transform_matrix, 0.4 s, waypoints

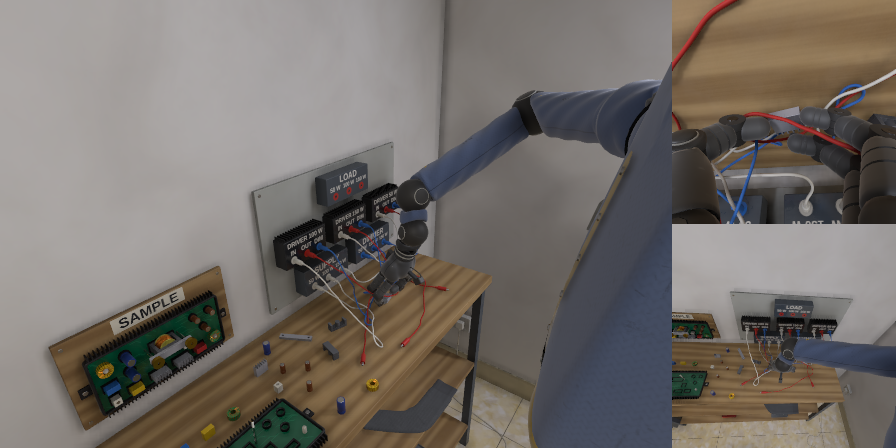R 672 -330 52, 37 -7 -93, 22 98 2, 23, tips 0 -26 160, 15 26 162, -15 15 158. Base. Camera 113 538 750, 60 -70 -40, -77 -63 -6
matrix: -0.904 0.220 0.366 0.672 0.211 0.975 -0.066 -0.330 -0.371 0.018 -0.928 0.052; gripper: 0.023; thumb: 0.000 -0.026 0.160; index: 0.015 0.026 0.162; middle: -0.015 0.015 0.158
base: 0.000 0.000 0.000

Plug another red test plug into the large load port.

matrix: -0.898 0.294 0.329 0.668 0.281 0.956 -0.086 -0.324 -0.340 0.015 -0.940 0.045; gripper: 0.008; thumb: 0.000 -0.018 0.156; index: 0.015 0.014 0.157; middle: -0.015 0.014 0.158
